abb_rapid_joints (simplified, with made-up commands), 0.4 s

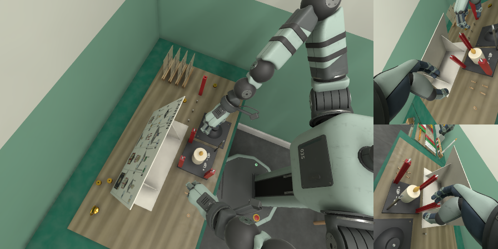R joints 147 37 32 132 21 3 -45, 424 -115 215, -1 2 -100, 75 66 1, 37, tips 13 14 104, 20 64 106, 5 64 105, -8 34 56. L joints 162 29 22 124 14 -13 -42, 455 140 290, 0 0 -100, -78 63 0, 39, tips 13 -14 104, 20 -66 105, 6 -66 105, -8 -34 55. Torso joints 726. Base. Camera 540 168 880, -2 -39 -92, -99 -14 8
T_ROB_R: MoveAbsJ [147.3,36.8,31.9,132.5,21.0,2.9,-45.5], v10, fine, tool0;
T_ROB_R: g_MoveTo 37.0;
T_ROB_R: Set_thumb [12.6,14.4,104.3];
T_ROB_R: Set_index [19.7,63.7,105.6];
T_ROB_R: Set_middle [5.5,64.4,104.7];
T_ROB_R: Set_ring [-8.2,33.8,55.5];
T_ROB_L: MoveAbsJ [162.5,29.4,21.6,124.3,13.6,-13.3,-41.9], v10, fine, tool0;
T_ROB_L: g_MoveTo 39.2;
T_ROB_L: Set_thumb [12.7,-13.8,104.3];
T_ROB_L: Set_index [20.1,-65.6,105.3];
T_ROB_L: Set_middle [5.6,-65.6,105.4];
T_ROB_L: Set_ring [-8.4,-33.7,55.4];
Set_torso [726.2];
Set_base [0.0,0.0,0.0];

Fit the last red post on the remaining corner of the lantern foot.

T_ROB_R: MoveAbsJ [155.8,47.6,18.1,132.5,28.8,7.8,-41.0], v300, fine, tool0;
T_ROB_R: g_MoveTo 37.2;
T_ROB_R: Set_thumb [12.7,13.6,104.8];
T_ROB_R: Set_index [19.6,64.4,105.7];
T_ROB_R: Set_middle [5.5,64.5,104.7];
T_ROB_R: Set_ring [-8.2,33.8,55.6];
T_ROB_L: g_MoveTo 39.4;
T_ROB_L: Set_thumb [12.5,-14.0,104.2];
T_ROB_L: Set_index [20.6,-65.6,104.8];
T_ROB_L: Set_middle [5.7,-65.7,105.4];
T_ROB_L: Set_ring [-8.4,-34.0,55.2];
Set_base [-0.1,0.1,0.0];
